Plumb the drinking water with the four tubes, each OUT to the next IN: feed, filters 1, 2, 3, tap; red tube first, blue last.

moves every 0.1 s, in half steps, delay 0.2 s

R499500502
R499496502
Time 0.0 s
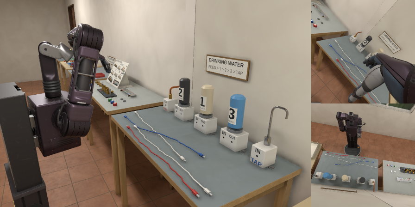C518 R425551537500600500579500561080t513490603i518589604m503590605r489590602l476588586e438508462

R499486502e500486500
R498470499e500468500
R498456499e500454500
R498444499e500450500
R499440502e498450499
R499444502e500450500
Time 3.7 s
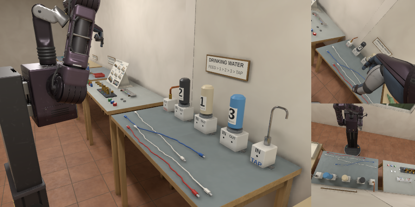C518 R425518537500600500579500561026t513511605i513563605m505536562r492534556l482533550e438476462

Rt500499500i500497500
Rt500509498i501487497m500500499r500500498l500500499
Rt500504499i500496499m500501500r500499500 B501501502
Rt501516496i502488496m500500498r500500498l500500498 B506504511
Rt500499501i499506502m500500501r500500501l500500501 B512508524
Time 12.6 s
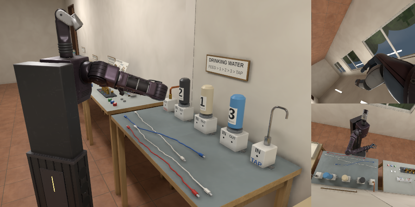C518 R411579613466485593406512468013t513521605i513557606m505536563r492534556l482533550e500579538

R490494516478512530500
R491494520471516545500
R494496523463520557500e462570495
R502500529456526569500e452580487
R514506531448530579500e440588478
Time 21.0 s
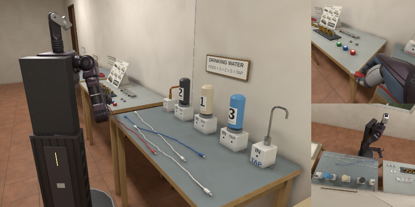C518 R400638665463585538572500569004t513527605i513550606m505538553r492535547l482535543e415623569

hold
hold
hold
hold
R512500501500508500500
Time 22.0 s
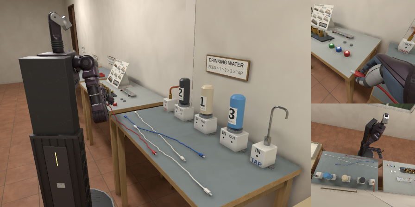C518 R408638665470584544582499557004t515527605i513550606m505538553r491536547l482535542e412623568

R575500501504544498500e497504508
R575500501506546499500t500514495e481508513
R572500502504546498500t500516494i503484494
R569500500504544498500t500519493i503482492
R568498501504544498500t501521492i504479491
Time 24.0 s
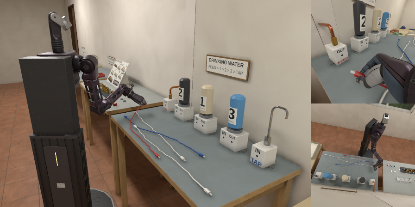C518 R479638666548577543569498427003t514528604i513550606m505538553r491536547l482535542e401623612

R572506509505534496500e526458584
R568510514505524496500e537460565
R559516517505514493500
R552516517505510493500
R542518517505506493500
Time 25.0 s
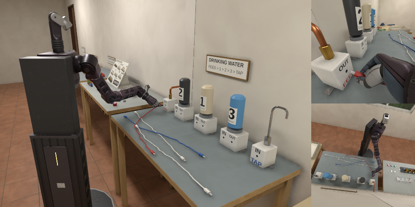C518 R504643672563571533547500412004t513527604i514550606m505538553r491536547l482535542e415611632

hold
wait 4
R498496499t503514495
hold
hold
hold
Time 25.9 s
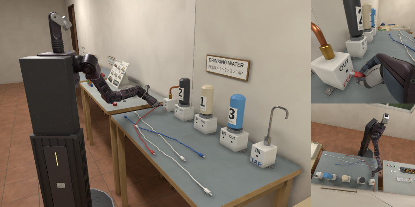C518 R504643672562571533547500412004t513527604i515550606m505538553r491536547l482535542e415611632

R508502503503508500500
R517504504503512500500
R521504505503512500500t504514495
R517504504
R512504501
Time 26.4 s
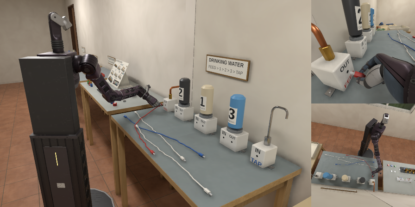C518 R506643672564570531543501410004t513527604i515550606m505538553r491536547l482535542e419609634

R508506499
R507508497
R505508496
R505506496
R505506496
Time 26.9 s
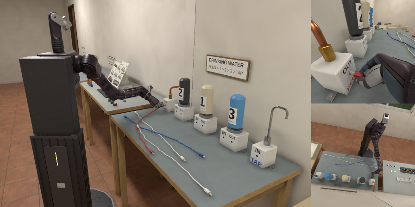C518 R509645673565570530541501409004t515527604i515550606m505538553r491536547l482535542e422607635

R504502498
R503498500
Rt505516495i501484494
Rt504514496i500486495
Rt505516495i501484494
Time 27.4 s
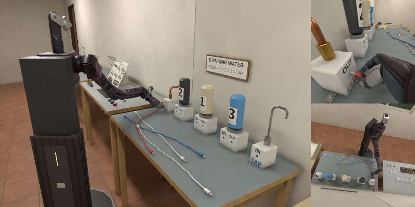C518 R510646673565570530541501409004t514527604i515550606m505538553r491536547l482535542e423607635

Rt506519493i502482492
Rt506522492i503480491
Rt506525490i502476488
Rt506527488i502474486
R500494500498502506500t507530486i505473485
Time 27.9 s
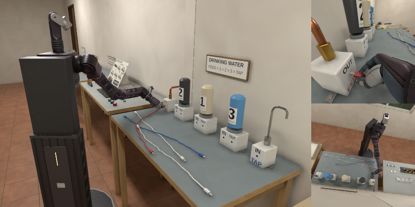C518 R510646673565570530541501409004t514527604i515549606m505538553r491536547l482535542e423607635

R499490502492504519500
R500484503485506528500
R502482504482508532500i506474486e539438542
R505484506484508526500e542436534
R507490507491504516500e534450524
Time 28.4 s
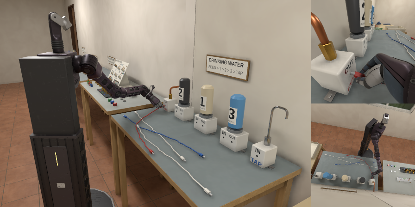C518 R510645673556579524539500408004t514527605i513549605m505538553r491536547l482535542e427600639

R510494507
R513496509
R513496509
hold
hold
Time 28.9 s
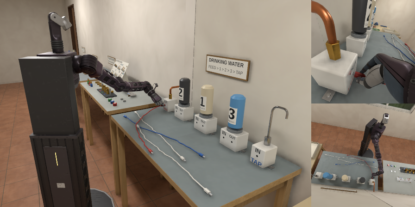C518 R511644674549586518537499407003t513527604i513549605m505538553r491536547l482535542e433592643

hold
R502498501t506522491i504478490
R497498498502498497500t502508498i501492498
R487500494506494487500t500499500i500501500
R479502488510488475500t500497500i499503500
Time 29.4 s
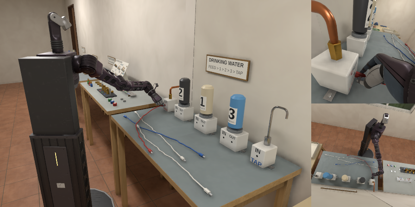C518 R511644674549585518537499407004t513527604i513550606m505538553r491536547l482535542e432593643

R470504484513486468500t500495500i499504500
R467504481513484468500t500495500i500505499m500499504r500499503l500499503
R476502485511490478500t500497500l500499502
Rt500499500i500502500m500499507r500499506l501498505
Rt500501500r500499503l500499502
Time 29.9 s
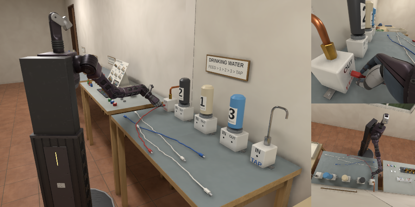C518 R507644672562573530545499411011t512522604i513555605m505537555r491535548l481535544e417609635

Rm500501503l501498503
Rm500500502r500500502l501499502
R498496499t500505500i500493500m500500503r500500504l501500503
R500496500m500500502r500500503
Rt500505500i501493500
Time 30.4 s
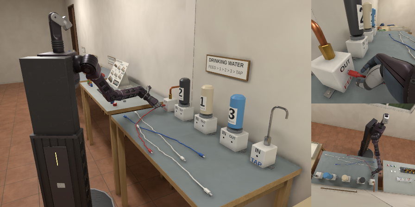C518 R506644672563571532546499411011t512522604i513557606m505536561r491534553l482532548e416609634

R500498500t500504500i501493500
R500498500t500504500i501493500
Rt500504500i501493499
Rt500504500i501492498
R499498502t500505500
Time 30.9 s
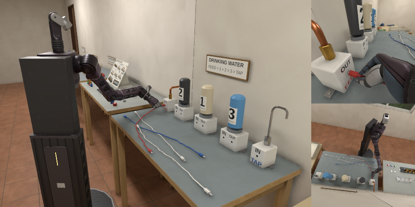C518 R507644672563571532546499411000t513529605i514546606m505537562r491534555l482533550e417609635

R500498503t500506500i501493498
R504496505t500506498i501492497
R509496509t502514494i503483493m500500498r500500498l500500499
R514496512t503522490i505475488m500500497l500500498
R516494516t504523490i505474487r500500497
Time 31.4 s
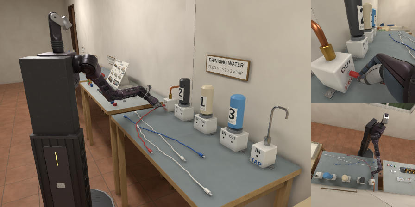C518 R507644672563571532546499411000t511531605i514545606m505537562r492534555l482533550e418608635

R517492517m500500497l501500498
R519494518r500500498l501500498
R520498514m500500497r500500498
R517502514r500500498l500500498
R512500514m500500497r500500498
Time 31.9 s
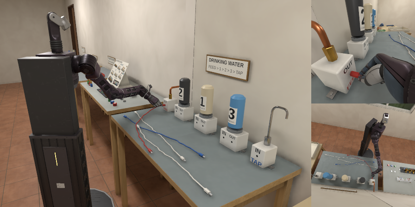C518 R508643673563571531545499411000t510534604i514545606m505537558r492534552l483533547e420606636

R511498515r500500498l500500498
Rm500500498r500501498
Ri505474487m500501498r500501498l500501499
Rl500501499
Rr500501499
R511498512t505519491
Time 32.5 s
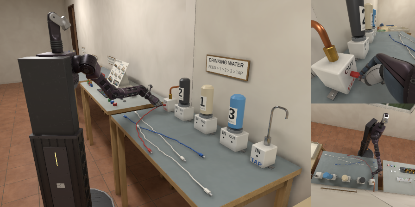C518 R508643673563571531545499411000t510534604i513546606m505538553r492535548l482534544e421606637

R505498506t504512495i503482492m500500502r500500501l500500501
R500498500t504498499i501498498m500499506r500498503l500499503
R498498499t503489500i499510499m500500507r500499504l500499506
R498494499t503487501i498512499m500500505
R489478495t501489501i498512499r500500502
R476462485t500495501i499508500m500500502r500500502
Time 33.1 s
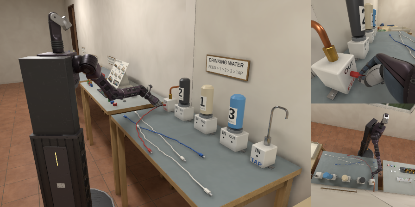C518 R508643673563571531546499411002t512528604i513550605m505537559r492534551l482533548e419607636

R458452466500502500500t500499500i500502500
R447452443500508500500i500498500r500500502l501500501
R455468414502518501500m500499501
R472486394502528504500i500498500r500500502e457516484
R484498381501536506500
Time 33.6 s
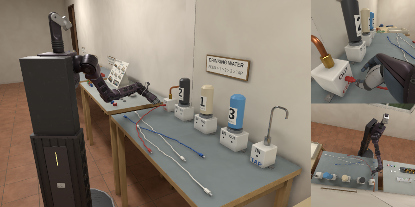C518 R500634664564571529542500409013t513521604i512558605m505537562r492534554l482533550e407613633

R488500379501538506500e486514478
R487500376501538506500e496520470
R489502377501538506500
R488502379501538506500
R487500380501538506500e501502496
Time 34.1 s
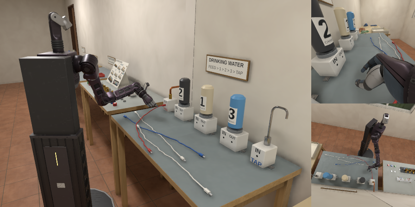C518 R497634638566574514518502402013t513521604i513557605m506536562r492534555l482533550e403616627

R487500380501538506500e503496507
R487500380503538507500e510492514
R489500380503538507500e517484524
R489498380501538506500e528474537
R489500380500538507500e538464544
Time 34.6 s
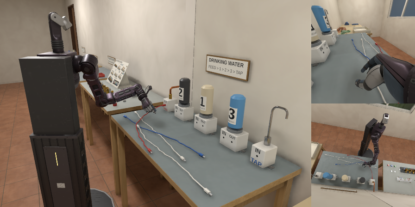C518 R495634609564577495487505401013t513521604i513557605m506536562r492534555l482533550e404616628

R488500379500538507500e553460543
R489500380501538506500e568456538
R488500381501536506500e581454531
R488500381501536506500e593454517
R488502381503536507500e592470487
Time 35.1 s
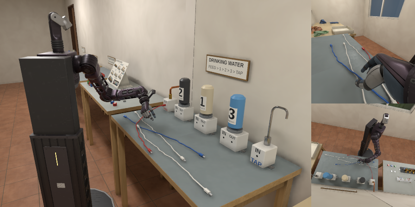C518 R492635581556580478458504409013t513521604i513557605m506536562r492534555l482533550e416607637

R489508380501534506500e586490458
R491514378501532506500e578506435
R489522380501530506500
R490526383502528504500
R490530393500524503500
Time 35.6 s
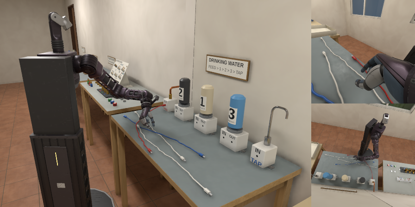C518 R490638549543583465433502425013t513521604i513557605m506536562r492534555l482533550e436604628

R492528404500520503500
R493524424500516503500
R494516447502512501500
R495508472
R495502489
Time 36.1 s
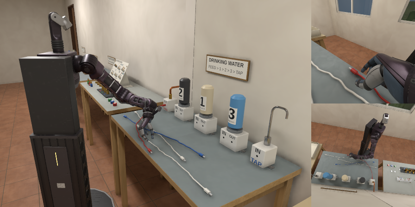C518 R488644529535585460423501436013t513521604i513557605m506536562r492534555l482533550e445607612

hold
hold
hold
hold
hold
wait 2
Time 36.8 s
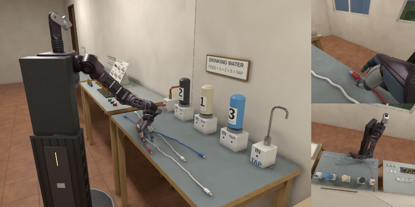C518 R488645526534585459422502438013t513521604i513557605m506536562r492534555l482533550e445607610

R498500503
hold
hold
R499498502
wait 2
R498504496499508502500
R500510490499516502500
R502516484499524502500
R502520480500526500500
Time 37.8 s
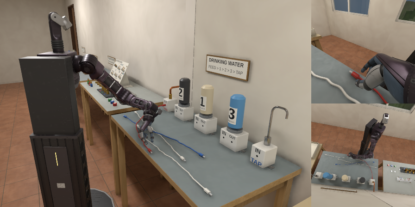C518 R488646526532585457419501441013t513521604i513557605m506536562r492534555l482533550e447606609

R501522481499524502500
R499524484499520502500
R497526493
R498526499
R499518502
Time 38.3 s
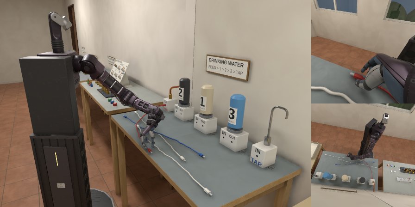C518 R488651522523585452410499456013t513521604i513557605m506536562r492534555l482533550e451605600

hold
R497500500
hold
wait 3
R499500502t500504500i500496500
R499502502
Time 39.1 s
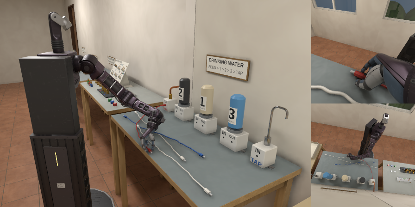C518 R488654522523585452410500456013t513521604i513557605m506536562r492534555l482533550e450606599

Rt500504500i500496500
Rt500504500i501496500
Rt500504500i501496500
Rt500504500i500497500
Rt500505498i500494498
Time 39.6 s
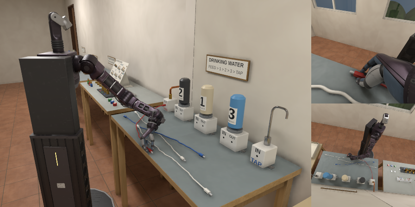C518 R488654522523585452410499456005t513526605i513552605m506536562r492534555l482533550e450606599

Rt501516494i502484494m500500498r500500498l500500498
Rt503525488i505475487m500500497
R499496502t503527487i505474486r500500497
R497478500i505473487m500500497l501500498
R498456503i505474487r500500498
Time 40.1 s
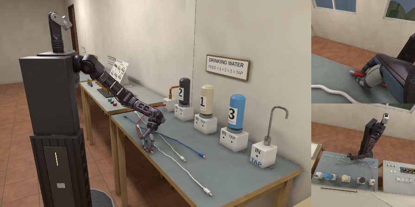C518 R488654522523585452410499456002t513528604i513550605m506536560r492534553l482533549e450606599

R501434506t503526488m500500497r500500498l501500498e519476528
R506426512501494498500i505473486r500500498l500500498e526464540
R520440524500482497500e517470546
R531464539498470496500m500500497r500500498l500500498e498486548
R540486550498462496500
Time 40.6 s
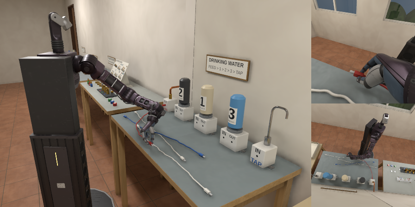C518 R490641523526585454412501452002t513529604i513551605m506536556r492534550l483533546e454601606

R544494553498460496500e472512536
R545496554498458496500m500501499r499501498l500501499e469516530
R545496551498458496500
R545498551499458494500
R544498548499458494500
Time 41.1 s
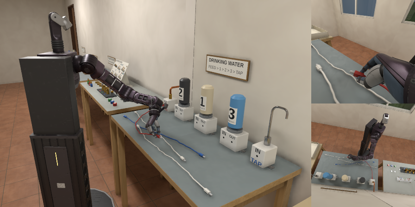C518 R501639536542583463432502427002t513529604i513551605m506537553r492534548l482534544e448603615

R543498547499458494500m500501499r500501499l500501499
R543496547499458494500
R543496547499456494500
R543496547499456494500
R541496546498458496500
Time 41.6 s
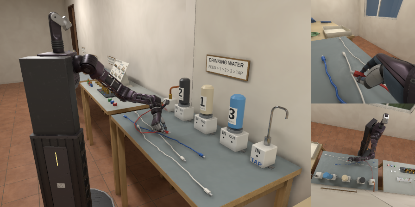C518 R512639547555581480461503408003t513529604i513551605m506538552r492535547l482535543e443604620

R543498547498458496500
R543498547499458494500
R545496547499458494500
R544496548499458494500
R545496547499456494500
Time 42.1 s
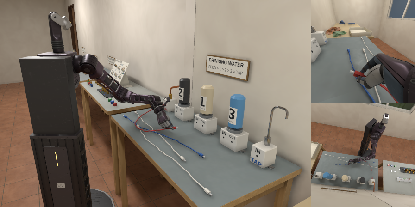C518 R523638559562579499494503400003t513529604i513551605m506538552r492535547l482535543e439607620

R547498548499456494500
R549496549499458494500
R547498551499460494500
R550498550499462494500
R551504546500468493500
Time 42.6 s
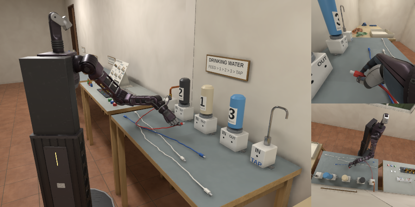C518 R534638571562576519528501404003t513529604i513551605m506538552r492535547l482535543e439610614

R550508540502476494500
R546514535503484492500
R544516528503490492500
R539518525503496492500
R533516519503498492500
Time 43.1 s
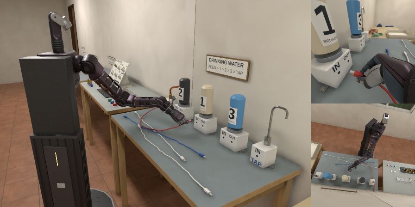C518 R546640581561573531545500411003t513529604i513551605m506538552r492535547l482535543e443609608

R520510514
hold
R499498502
hold
hold
hold
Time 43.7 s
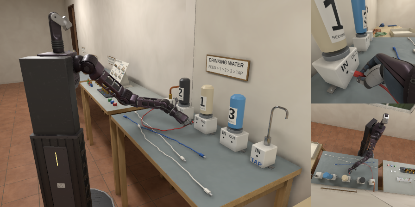C518 R551643583563570533546500411003t513529604i513551605m506538552r492535547l482535543e447607607

hold
hold
hold
R497498498
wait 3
R507504507501500498500
R515508513502500497500
R517510510
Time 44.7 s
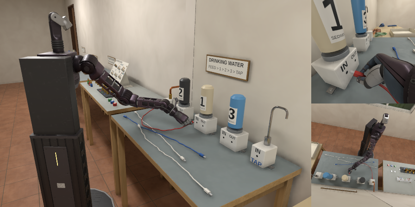C518 R551643583563570533546500411003t513529604i513551605m506538552r492535547l482535543e447607607

R510508503
R507506497
R504506498
R504506498
R504506498
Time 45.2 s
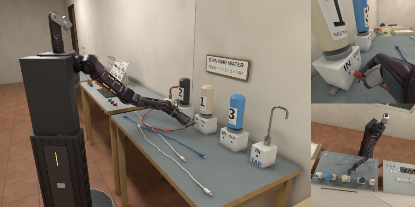C518 R555645584564569533546500411003t513529604i513551605m506538552r492535547l482535543e450604605

R503502500
R500498503
hold
hold
hold
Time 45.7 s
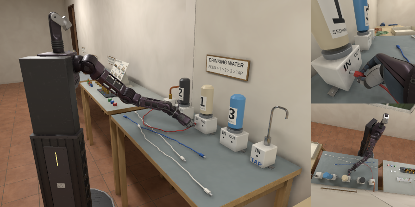C518 R556646584564569533546500411003t512529604i513551605m506538552r492535547l482535543e452603605

hold
R498492503495502511500
R499488504488504524500
R503482507482504532500
R503482507482504532500t505525489r500501500
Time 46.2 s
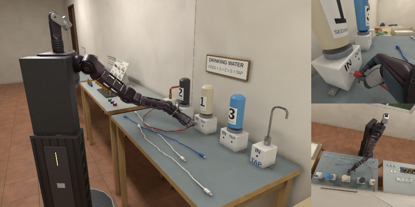C518 R556645585560574530545500411003t512529604i513551605m506538552r492535547l482535543e453601606

R504486508488502521500
R506492509
R509498511
R511498512500500500500
hold
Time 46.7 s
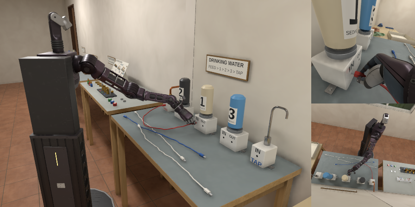C518 R556643585548585523543499410003t512529604i513551605m506538552r492536547l482535543e458595606

R506498509
hold
hold
hold
R499498504t505519492i504478490
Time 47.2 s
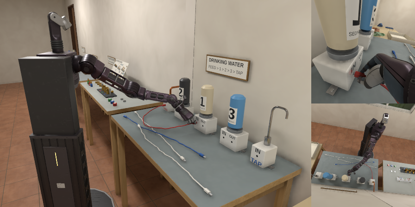C518 R557643586548585522543499410003t511529604i513551605m506538552r492536547l482535543e460594605

R497498500502498497500t502507498i501492498
R488502496506498487500t500499500i500501500
R479504492511496478500t500497500i500503500
R469508488515494472500t500496500i500504500
R469506485514494470500
R478504487509496480500
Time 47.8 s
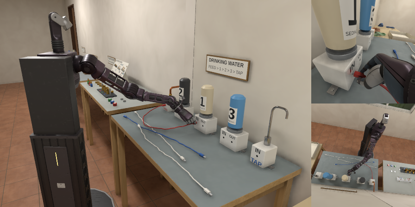C518 R556644585555579527545500411007t511526604i513554605m506538552r492536547l482535543e453600608

Rt501498500m500499504r500499504l500499503
Rm500499505r500499503
Rt501499501m500500505r500498506l500498505
Rm500500503r500500503l500500503
R498496503t500504501i500495500m499499506r500499505l501499504
